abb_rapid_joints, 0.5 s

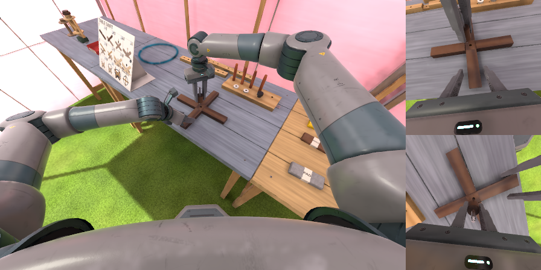R joints 91 10 -100 70 -86 80 -140, 701 -10 75, 1 0 -100, -34 94 0, 33. L joints 65 40 -84 124 -141 65 51, 597 58 46, 51 -39 -77, -61 -79 0, 63. Torso joints 669. Base. Camera 128 -2 582, 56 -2 -83, -4 -100 0
T_ROB_R: MoveAbsJ [91.2,10.0,-100.2,70.0,-85.8,80.5,-140.3], vmax, fine, tool0;
T_ROB_R: g_MoveTo 32.6;
T_ROB_L: MoveAbsJ [65.5,39.9,-83.5,124.4,-141.2,65.2,51.2], vmax, fine, tool0;
T_ROB_L: g_MoveTo 62.5;
Set_torso [669.1];
Set_base [0.0,0.0,0.0];

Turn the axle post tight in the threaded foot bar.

T_ROB_R: MoveAbsJ [90.9,11.5,-100.5,73.4,-86.4,79.9,-138.3], vmax, fine, tool0;
T_ROB_R: g_MoveTo 22.7;
T_ROB_L: MoveAbsJ [63.0,39.4,-84.1,122.4,-143.7,63.5,50.5], vmax, fine, tool0;
Set_base [0.0,0.1,0.0];
